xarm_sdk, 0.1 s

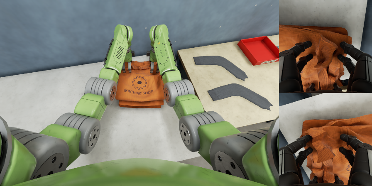R 638 -94 99, 5 0 -100, -100 -1 -5, 70, tips 18 -43 146, 18 43 147, -18 43 146, -18 -43 146. L 638 78 99, 5 0 -100, 100 1 5, 67, tips 19 42 147, 18 -41 147, -18 -41 147, -18 41 147. Base. Head 0 63. Camera 99 0 774, 45 0 -89, 0 -100 0
right.set_servo_cartesian([637.7, -94.2, 99.2, -177.3, -0.1, -89.5])
right.set_gripper_position(470)
right.move_thumb(18.0, -43.0, 146.1)
right.move_index(18.4, 42.7, 146.5)
right.move_middle(-18.4, 43.1, 146.3)
right.move_ring(-18.4, -42.9, 146.3)
left.set_servo_cartesian([637.5, 77.8, 98.9, 177.3, -0.1, 90.5])
left.set_gripper_position(449)
left.move_thumb(18.7, 41.9, 146.8)
left.move_index(18.4, -40.8, 146.7)
left.move_middle(-18.4, -40.6, 146.8)
left.move_ring(-18.4, 40.8, 146.7)
base.move(0.0, 0.0, 0.0)
head.move(0.0, 63.1)

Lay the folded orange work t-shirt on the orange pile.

right.set_servo_cartesian([640.9, -94.2, 99.0, -177.3, -0.1, -89.5])
right.set_gripper_position(63)
right.move_thumb(18.0, -14.6, 140.1)
right.move_index(18.4, 4.1, 136.5)
right.move_middle(-18.4, 4.4, 136.3)
right.move_ring(-18.4, -4.3, 136.3)
left.set_servo_cartesian([640.8, 77.8, 98.9, 177.3, -0.1, 90.5])
left.set_gripper_position(5)
left.move_thumb(18.7, 10.6, 138.3)
left.move_index(18.4, 1.1, 132.6)
left.move_middle(-18.4, 1.3, 132.7)
left.move_ring(-18.4, -1.6, 132.6)
